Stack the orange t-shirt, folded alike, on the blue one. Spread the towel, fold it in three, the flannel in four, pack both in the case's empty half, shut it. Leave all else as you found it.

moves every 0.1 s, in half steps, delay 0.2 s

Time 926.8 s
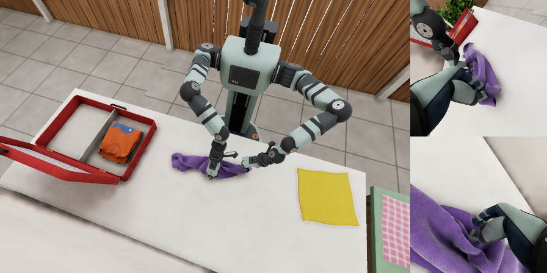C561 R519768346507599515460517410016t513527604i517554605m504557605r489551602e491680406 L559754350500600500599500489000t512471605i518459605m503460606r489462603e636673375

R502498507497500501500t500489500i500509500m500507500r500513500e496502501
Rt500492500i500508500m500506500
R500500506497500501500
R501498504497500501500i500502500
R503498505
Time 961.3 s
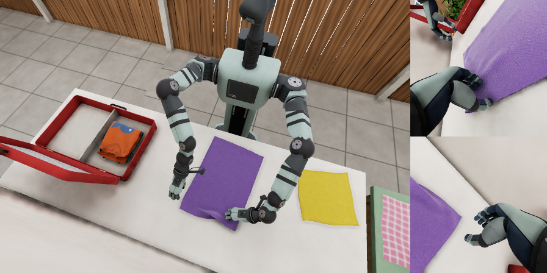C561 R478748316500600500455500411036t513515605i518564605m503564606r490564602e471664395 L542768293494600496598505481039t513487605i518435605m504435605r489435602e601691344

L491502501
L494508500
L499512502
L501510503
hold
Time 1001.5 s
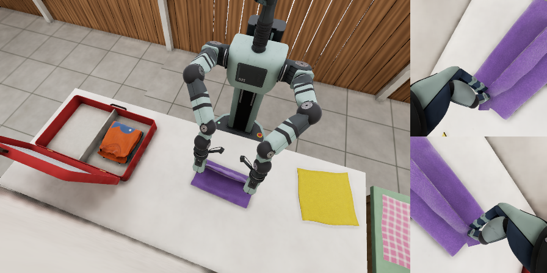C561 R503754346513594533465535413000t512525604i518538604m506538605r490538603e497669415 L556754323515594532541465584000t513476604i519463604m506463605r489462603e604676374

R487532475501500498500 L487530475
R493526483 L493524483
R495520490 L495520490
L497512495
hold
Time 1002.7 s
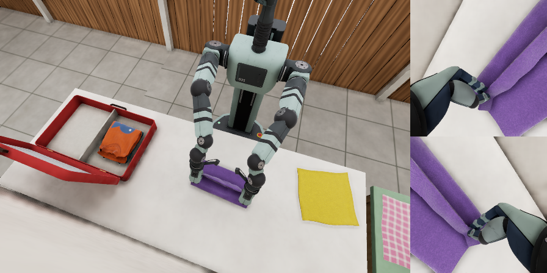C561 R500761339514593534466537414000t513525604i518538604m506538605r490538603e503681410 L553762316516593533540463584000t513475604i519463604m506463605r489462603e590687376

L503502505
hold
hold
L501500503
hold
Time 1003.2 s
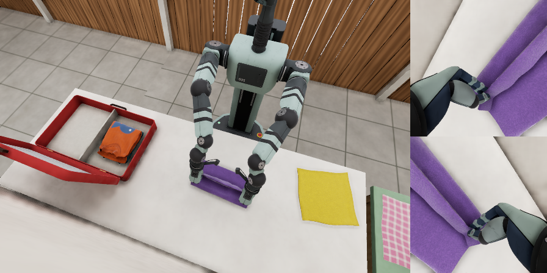C561 R500761339514593534466537414000t513525604i518538604m506538605r490538603e503681410 L553761316516593533540463584000t513475604i519463604m506463605r489462603e591687376

hold
R502500507495502503500 L506506508495500503500
R503498509487502506500t502517495i499495498m498498499r499504501 L506500513490500505500t501484495i498505498m498501499r499496501e557482481
R506496513483500507500t501503499i501513503m497511502r499515501 L508492513485500508500t500497499i499490502m498488502r499485502e572484480
R506496513483498507500t500489500i500524502m498526501r499528501 L506490513482500509500t500510500i500474502m498473501r498475501
R506498513483500507500t500485500i500526501m499528500r499524499e472482514 L504496512483500507500t500514500i500474501m499471500r499476499
R504500512483500507500t500484500i499521499m500520499r501516499 L503500511485502508500t500515500i499480498r501486498
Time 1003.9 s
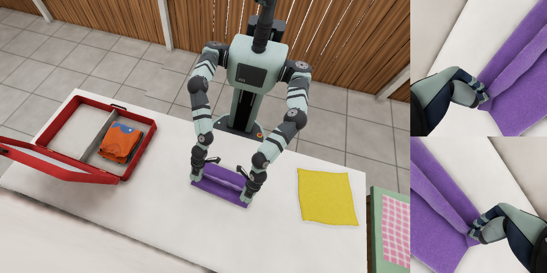C561 R500761341510596526464528411003t513527604i518543606m504543606r489546603e497674413 L554761317512596526541472586004t513475604i518458605m504458605r488454604e604684372

R504500514484500505500t500492500i500512498m500510499r501507498 L504502512485500508500t500508500i499488498r502491498
R504498512484500505500i500505499m500503500 L504500512484500509500
R506500513483500507500 L506500513482500509500i500497500
R506500513483500507500 L506500513483500507500
R504502512484500505500 L504502512485500508500
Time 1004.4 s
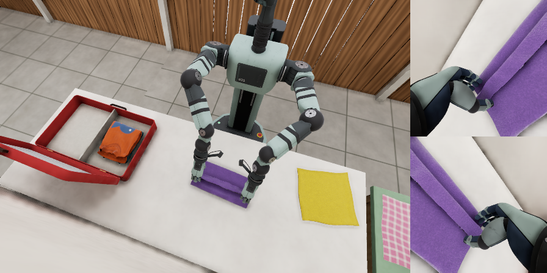C561 R501761343505599511463512408044t513511604i517568605m503568605r489568602e492670417 L555761319505599511543488589044t513489604i517433605m503432605r489432602e617682371

R503502511484500505500 L503502511485500508500
R503502511483500507500 L504502512485500508500
R504502512485502508500 L505500510485500508500
R504502512485502508500 L505502510484500509500
R505502510483500507500 L503502509482500509500
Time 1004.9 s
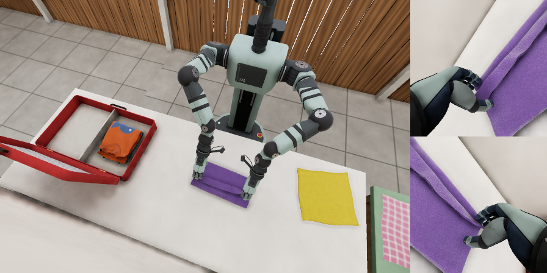C561 R502761345499600496463496407044t513511604i517568605m503568605r489568602e490668418 L556761322499600497544503590044t513489604i517432605m503432605r490432602e625682371

R503504509483500507500 L503506509483500507500
R501508509484500505500 L503506509485500508500
R501512509484500505500 L503510509485500508500
R502512507485500506500 L504510508485500508500
R503506505490500505500 L503508505490500505500
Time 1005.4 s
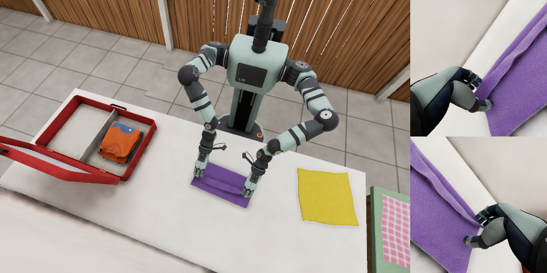C561 R503761347493598482463480409044t513511604i517568605m503568605r489568602e490669418 L557761323492598482543519588044t513489604i517432605m503432605r490432602e630684372

hold
hold
hold
R501502503 L499500502
hold
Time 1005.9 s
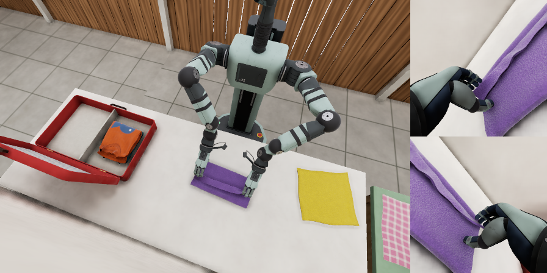C561 R503762347490597476464474410044t513511604i517568605m503568605r489568602e490670418 L557763323489597477542526587044t513489604i517432605m503432605r490432602e632686372

L497500501
hold
hold
L499500502
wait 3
R498502493498496499500
R496502482496492501500
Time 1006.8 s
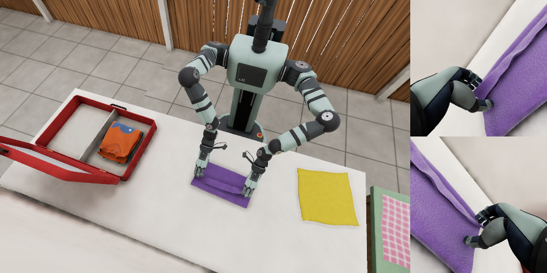C561 R503762347490597476464474410044t513511604i517568605m503568605r489568602e490670417 L557762323489597477542526587044t513489604i517432605m503432605r490432602e631685372

R493502470495488503500
R495502465495486503500
R498500463496484501500
R502500463498482499500
R504498463500482500500
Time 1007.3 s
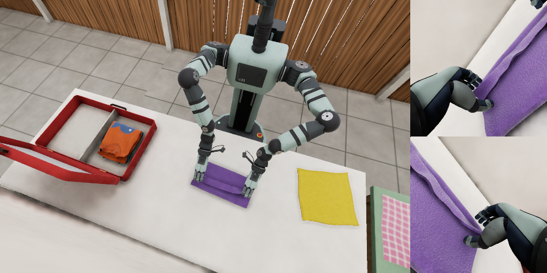C561 R502763339492596472474471408044t513511604i517568605m503568605r489568602e490672417 L557762323489597477542526587044t513489604i517432605m503432605r490432602e631685372

R509498461500482500500
R511498461498486499500
R511498460498488499500
R512496458500488500500
R511496461500490500500
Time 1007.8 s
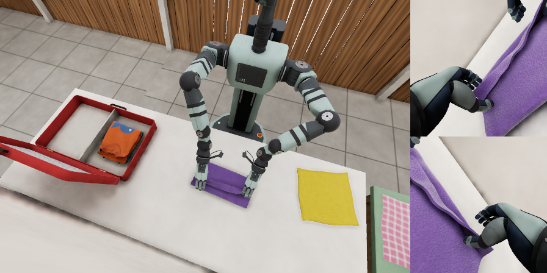C561 R504762328496596471487471405044t513511604i517568605m503568605r489568602e492675415 L557762323489597477542526587044t513489604i517432605m503432605r490432602e631685372

R506490470
R503486480501498498500
R497476489504500499500
R496470492506500500500
R497470497504500499500
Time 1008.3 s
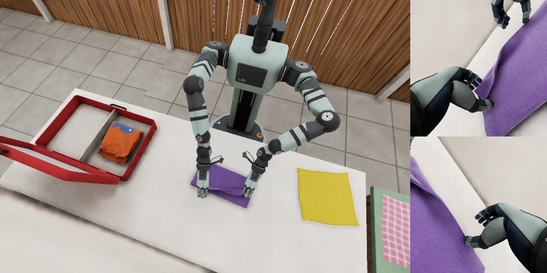C561 R505759321498596473492472404044t513511604i517568605m503568605r489568602e495677413 L557762323489597477542526587044t513489604i517432605m503432605r490432602e631685372

R496476499504500499500
hold
R499496502
hold
hold
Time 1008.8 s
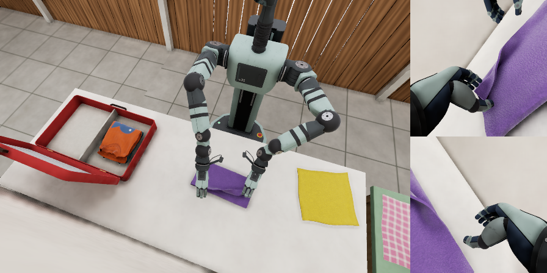C561 R505754320498597476492476403044t513511604i517568605m503568605r489568602e496675414 L557762323489597477542526587044t513489604i517432605m503432605r490432602e631685372

R492500504502502501500 L490498509495504503500
R485498508504504499500 L480498516490506505500e500506500
R477496511507508498500 L468498521487508506500e492510497
R472496514509510499500 L459498520489506507500e482512496
R469496517513512498500 L453500516490502505500e466514493
R466492520513512498500 L451502509490498505500
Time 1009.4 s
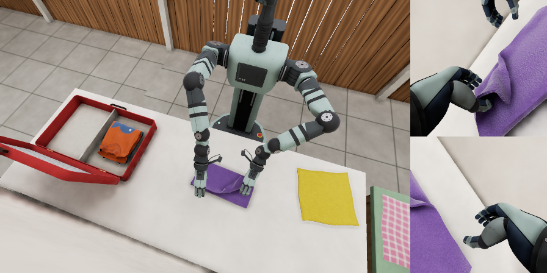C561 R502753321498598479488479403044t513511604i517568605m503568605r489568602e495673415 L552762326484594471545533583044t513489604i517432605m503432605r490432602e630687371

R473494518513512498500 L459502497492496504500
R480496516511512497500 L470502483
R490496511507512498500 L483502469497498501500
R495496509504512499500 L493502458500498500500
R500500506506510500500 L499500453
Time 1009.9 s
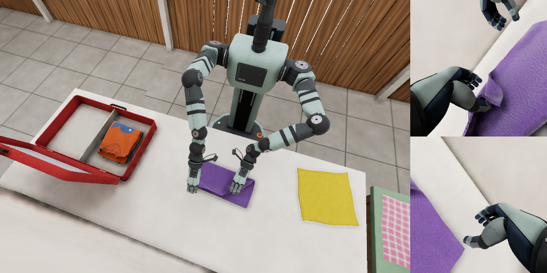C561 R495752326498599490477490403044t513511604i517568605m503568605r489568602e494670416 L541762325482592466542539582044t513489604i517432605m503432605r490432602e621690370

R503500505504508499500 L504498451
R503502505504508499500 L509500454
R504500508504510499500 L513500456
R504500506504508499500 L518498458
R505500504505506497500 L520496458
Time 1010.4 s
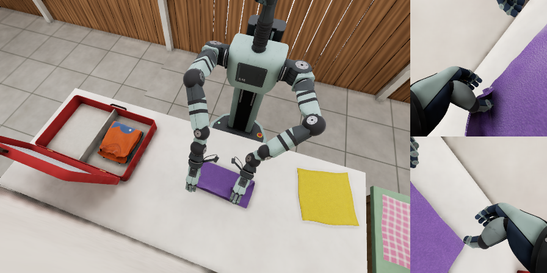C561 R494751327498600495468494405044t513511604i517568605m503568605r489568602e497670415 L542762312483592466542538582044t513489604i517432605m503432605r490432602e618690370

R503502503505506497500 L525494456503498499500
R503500505505504497500 L525492456505496497500e498504499
R503500503504502499500 L518484470510498495500e496494501
R504500501 L510478489515500492500e490486499
L502466501520500490500
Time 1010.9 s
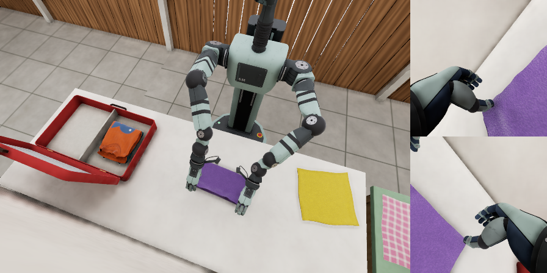C561 R495752328500600499463499407044t513511604i517568605m503568605r489568602e499671414 L548761301484593468541536584044t513489604i517432605m503432605r490432602e619690370

R501502504 L503466509523498489500
R501500503 L502466513520498490500
L503474516515500492500
L503486509510500495500
hold
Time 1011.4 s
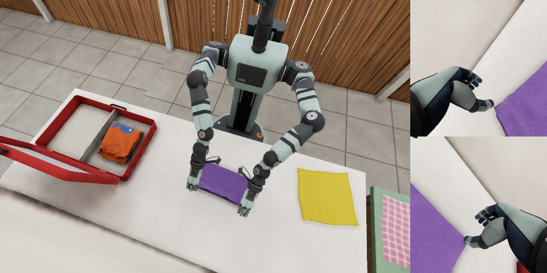C561 R496751328500600500463500407044t513511604i517568605m503568605r489568602e499671414 L549753302492599485543517589044t513489604i517432605m503432605r490432602e615683371

hold
hold
R502502513t500503500i500498500m500498500r500498500 L497500520t500498500i500502500m500501500r500502500
R504502527498498499500t500506500i500495500m500495500r500495500 L494500538503500499500t500494500i500505500m500505500r500505500
R504500539496494501500m500495500e469476517 L490500554503498497500
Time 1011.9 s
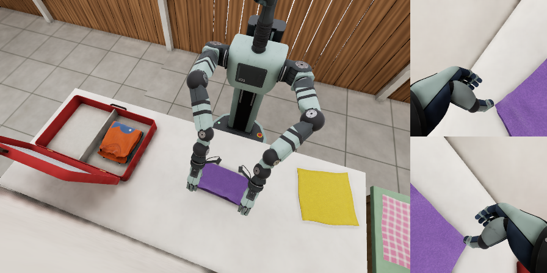C561 R496751328500600500463500407044t513511604i517568605m503568605r489568602e499671414 L549751303494599488543514589044t513489604i517432605m503432605r490432602e615682371

R504498546496492501500t500505500i500495500m500495500r500495500e465472522 L488500561505498497500i500505500m500505500r500505500
R505500548497494501500i500499500m500499500e469472523 L486500567505498497500t500499500i500501500m501500500
R507500549497494501500t500509498i500495499m500498499 L488502566505498497500t500493499i500504500m500502500
R507502547497494501500t500501500i500499500m500499500 L490502562505498497500t500499500i500502500m500502500r500501500
R506502540497494501500t500505499i500496499m500497499 L492500556505498497500t500496500i500502500m500502500e497496501
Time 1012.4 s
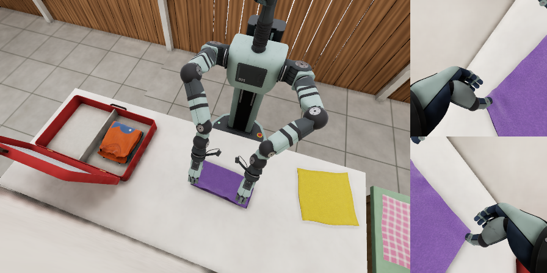C561 R497751338499600497468497405032t513518604i517562605m503562605r489562602e491663420 L546751317496600491542510590034t513484604i517438605m503437605r490438602e616678372

R504500531497496501500t500496501i500501501m500500501 L491500546505500497500t501489498i500506499m500504499
R502500524498496499500 L496502532t500499500i500501500m500500501
L496500518503500499500t499503500i500499500
R500502506 Lt499507501m500499501
L501502503
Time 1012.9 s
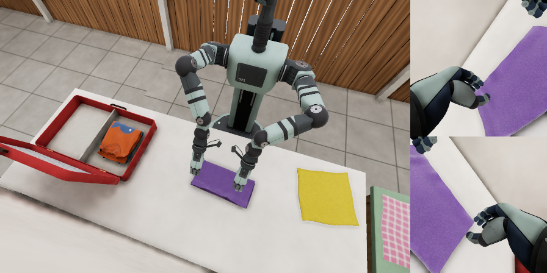C561 R498751346499600495472495404029t513519604i517561606m503561606r489561602e487660423 L544751329498600495542506591022t513476603i517442605m503440605r490439602e616677372

hold
hold
B500505502
B500513504
B500523507
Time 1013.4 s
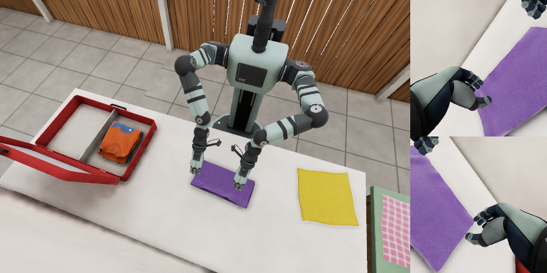C561 R498751346499600495472495404030t513518604i517561606m503561606r489561602e488660423 L544751329498600495541505591029t513482604i517440605m503439606r490439602e616677372

B500532511
B499542514
B499549516
B499555518
B499561521
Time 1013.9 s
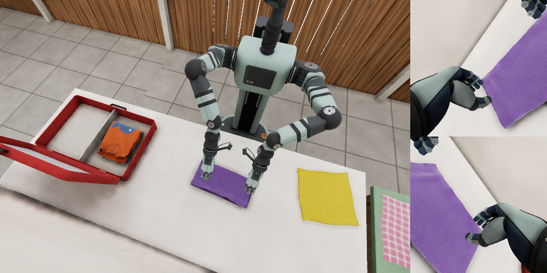C561 R518751338499600495475495403030t513518604i517561606m503561606r489561602e507660414 L564751323498600495538505592029t513482604i517440605m503439606r490439602e637677368

B499565522
B499568523
B499570523
B498570523
B498569523
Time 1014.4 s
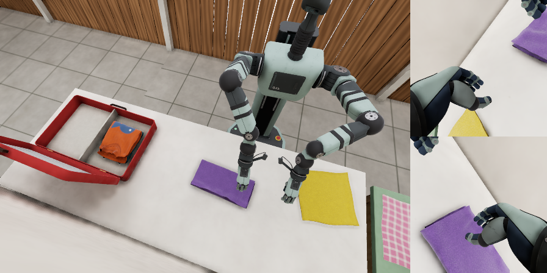C561 R560751324499600495483495402030t513518604i517561606m503561606r489561602e545660398 L608751312499600495531505595029t513482604i517440605m503439606r490439602e678677362

B499565522
B499562521
B499556519
B499549516
B500541513
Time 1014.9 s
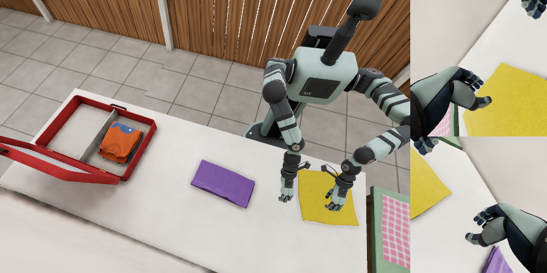C561 R605751312500600495491495401030t513518604i517561606m503561606r489561602e583660385 L654751304499600495523505597029t513482604i517440605m503439606r490439602e718677360

B500532511
B500523508
B500514505
hold
hold
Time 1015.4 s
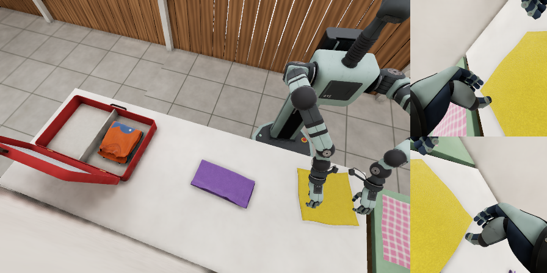C561 R629751308500600495495495400030t513518604i517561606m503561606r489561602e600660380 L678751302499600495519505598029t513482604i517440605m503439606r490439602e737677360

hold
hold
hold
R503508486 L503508486t500501500i500499500m500499499r500499500
R499516470500502500500t500498500i500502500m500501500r500502500 L499516470500498500500t500502500i500498500m500498499r500498500
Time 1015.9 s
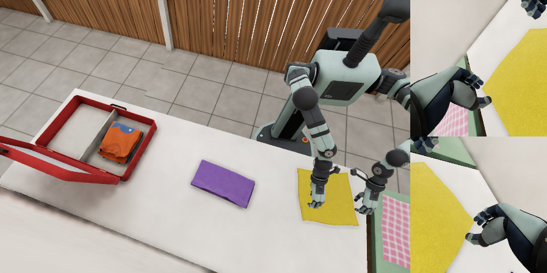C561 R629751308500600495495495400030t513518604i517561606m503561606r489561602e601660380 L678751302499600495519505598029t513482604i517440605m503439606r490439602e737677360

R499528458 L499528458m500498500
R500534456500502500500 L500536456
R501540465 L501542465
R500544475497502501500 L498542474497498501500
R499546485 L499546485
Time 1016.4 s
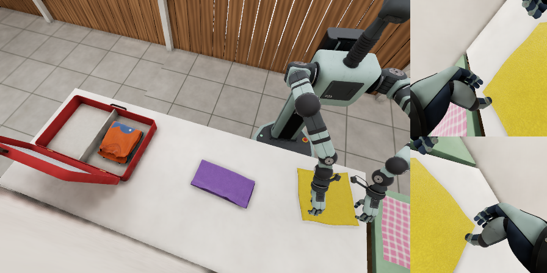C561 R629757299500600495494495400033t513516604i517563606m503562606r489563602e605669375 L678758293499600496518505598033t512483604i517438605m503437605r490437602e732683358

R499546491 L499548491
R499540497500500500500 L499538496
R498530499 L498530499
R500516500 L499516502
hold
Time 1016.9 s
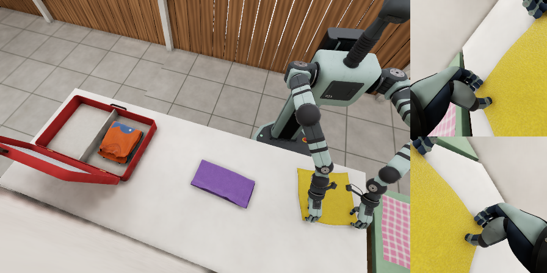C561 R629768295499600495493495400034t513516604i517563606m503562606r489563602e608677373 L678768289499600495517505598033t512483604i517438605m503437605r490437602e728689357

R499510502m500501499
Lt501502501
Rt500502500i500497500m500498500r500499500 Lt501499501m500502500r500501500
R499510504t500505500i500494499m500496500r500496500 L501508504t501496501i500504501m500505500r500505500
R500510506 L502508507t501495500i500504500m500505500
R499510508i500494500m500495500r500495500 L502508507t501495500i500505500m500505500r500505500
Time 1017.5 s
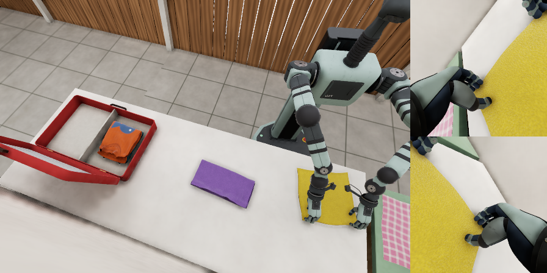C561 R629768295499600495493495400033t512515604i517562606m503561605r489563602e608678372 L678769289499600494517506598032t512483605i517438605m503438605r490437602e728690357

R499510508t501505500m500496500r500496500 L502510507t501495500i500506500m500505500r500505500
R499510508i500496500m500496500r500496500 L502508507t501495500m500505500
R499510508t501504500i500494500m500496500r500496500 L502508507t501495500i500505500m500505500r500505500
R499510508t500504500i500494500m500496500r500496500 L502508507t501496500i500506500m500506500r500505500
R499510510t500504500i500495500m500496500r500496500 L502508507t501495500i500506500m500506500
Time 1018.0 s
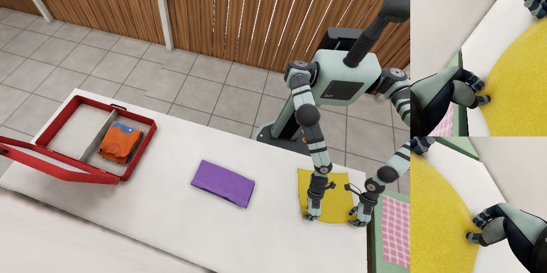C561 R630768297499600494493494400021t512521604i517555605m504555605r489556602e608677373 L678769291499600495517506598019t512477605i517445606m503446606r490445602e729689357

R499510510t501504500i500494499m500496500r500496500 L502508507t501495500i500506500m500506500r500505500
R499510510t501504500i500494499m500496500r500496500 L501508509t501495500i500507500m500506500r500505500
R499510510t501504500i500494499m500496500r500496500 L503510509t501495500i500507499m500507499r500505500
Ri500495500m500496500r500496500 Lt501495500i500508499m500507499r500505500
R500508506t500503500i500496500m500496500r500495500 L502510507t501494500i500508498m500507499r500505500
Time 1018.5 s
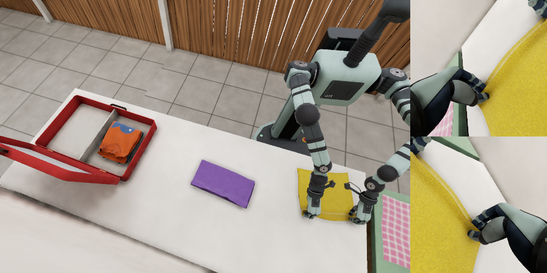C561 R630769298499600494493494400009t512526604i518547605m504549605r489550602e607676373 L678769292499600494517506598006t512471605i517452606m503452606r490452602e730689358

Rt500503501i500495500m500496501r500495500 Lt500499500i500504499m500507499r500505500
Rt500504500i500494498m500496500r500495500 L503510505t501493498i499506498m500504498r500506500
Rt500505500i500494498m500495500r500495500 Lt502485495i499511496m501506497r500505500
Rt500504499m500494499r500495500 Lt503478492i498515494m501507496
Rt500502500i500499500m500494500r500495500 Lt503476490i498517493m501508495
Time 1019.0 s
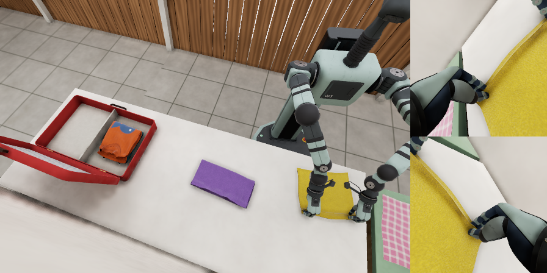C561 R630768298499600494493494400002t512529605i518543606m504544606r489543602e607676373 L678768292499600494517506598002t512470605i518454606m503457607r489459602e731688358

Rt501508498i499496499m500498499
Rt502516495i499492497m500496497 Lm501508496
R498512506t503524491i498487495m500494496
Rt503524490i498487494
Lm502508496
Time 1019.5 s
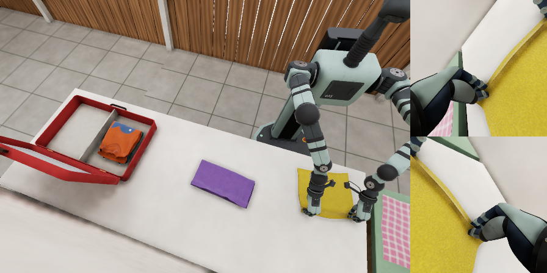C561 R630768298499600494493494400001t512529605i518542606m503542606r489538602e607676373 L678769293499600494517506598000t513469605i521456606m502457606r489462602e731688358

Lt502476490
Rt502524491m502493497
Ri494489495
hold
R503498505500496500500 L501498504500502500500
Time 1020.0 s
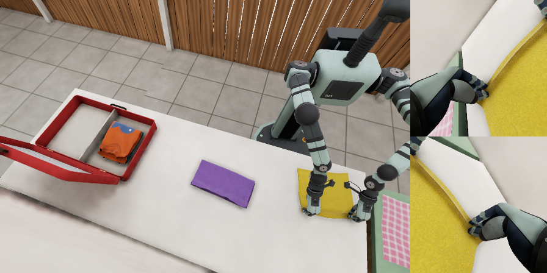C561 R629768299499600494493494400000t514530605i523541605m503541605r489538602e607676373 L678769293499600494517506598000t513469605i521456606m504457606r489462602e731688358

R502484507500492500500i493488495 L502484507500504500500e513492500
R503468511498490499500t500524490m500492496 L503468511498506499500e521480505
R502452518496490499500 L502452518496508501500e528474505
R502450524494492500500 L502448524496506501500e530468510
R503456528494494500500 L504456527495502503500
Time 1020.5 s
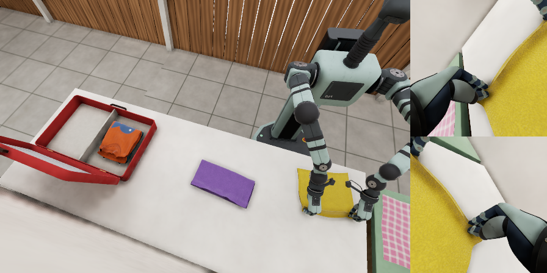C561 R630764300500600494498494400000t515530605i523541605m504541606r489538602e604670375 L679764294499600493520507598000t513469605i521456606m505457606r489462602e735685358

R504460533494498500500 L504460533493500502500
R504462539494500500500 L506462540493500502500
R506466546492500499500 L506466546493502502500
R506470551492500499500 L506472551491500501500
R506482553492500499500e483476520 L507482553491500501500
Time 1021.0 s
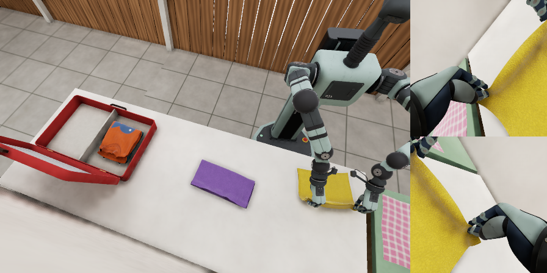C561 R631753308500599488501488401000t515530605i523541605m504541606r489538602e600659381 L679753302497599488522513597000t514469605i521456606m505457607r489462602e743678361

R506492553489500501500e485484514 L506492553491500501500
R505502554489500501500 L506502553491500501500
R507506555487500500500 L507508555489500503500
R506510557487500500500 L508510558487500502500
R506514557487500500500 L508512558487500502500
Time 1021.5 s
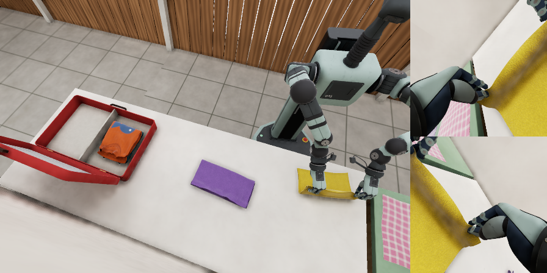C561 R632749321500598479502479402000t515530605i523541605m504541606r489538602e597654385 L681749315495598479522521595000t514469605i521456606m505457607r489462602e748675363

R504518552487500500500 L506518553489500503500e499518496
R504524552487500500500 L506524551489500503500
R503532547487500500500 L506532546489500503500
R504538544489500501500 L506538544489500503500
R504540537492500499500 L504540537491500501500
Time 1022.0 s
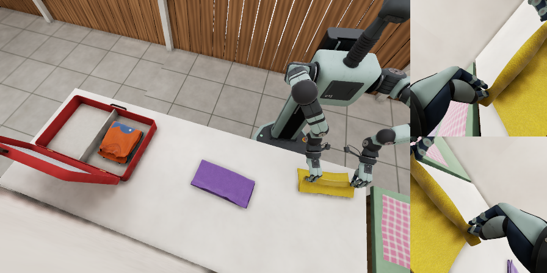C561 R634753334501594467502467406000t515531605i523541605m504541606r489538602e600657382 L683753328493594468521533592000t514469605i521456606m505456607r489462602e747679362

R504536531 L502536530496500501500
R502530524 L501530523
R501524517 L501524517
R501514509 L501516509
hold
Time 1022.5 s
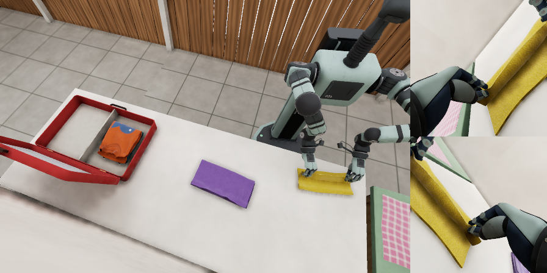C561 R635761342501593463502463407000t515531605i523541605m504541606r489538602e604667376 L684762336491593464521537590000t514469605i521455606m505456607r489462602e742688360

R501502503 L501502503
hold
hold
R498500499504502501500 L500498500504500499500
R497496495510502501500t499517494i494492497m499498498r500505501 L499496496509500497500t501484494i496510496m499503497r499495501
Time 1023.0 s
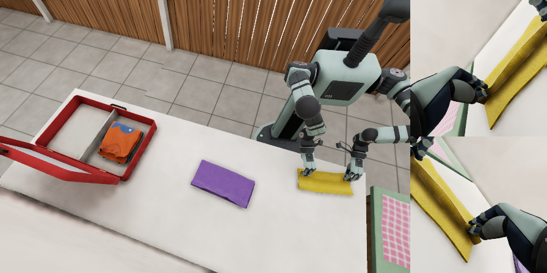C561 R635763342501593463502463407000t515531605i523541605m504541606r489538602e605668376 L684763336491593464521537590000t514469605i521455606m505456607r489462602e742688360

R499494491515500501500t498499498i495507501m499513500r498517502e494456519 L499494491514500496500t499502499i497496500m498490499r498482502
R499492491519498500500t498484499i497522501m499526501r500527500 L499494491518500496500t499517500i498481500m499477500r499476501
R501494492521498501500t499480499i499524500m500522500r499526500 L499492491520500496500t500521500i498478499m500480499r501476499
R501494492521500501500t500480500i498522498m500515499r501515499 L497494491520500496500t500520500i498479498m500484499r501485498
R501496490519500500500t500490500i499511498m500507498r501507499 L497498491518500496500t500510500i499490499m500494499r501492499
